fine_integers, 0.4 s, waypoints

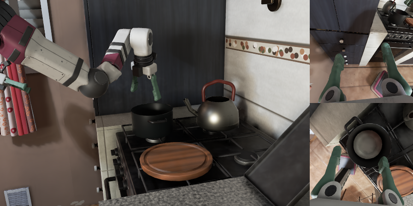R 540 -336 1056, 23 14 -96, -12 -98 -17, 100. L 488 309 1025, 55 -72 -43, -61 -70 37, 100. Camera -336 -926 1326, 81 51 -28, 52 -85 -4
54004,-33618,105615,-29555,2031,-3335,9988,48770,30860,102532,21438,-5374,10959,10000

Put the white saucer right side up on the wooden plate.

54589,-33717,104631,-27335,3154,-2552,9988,48755,30936,102531,21445,-5373,10957,10000
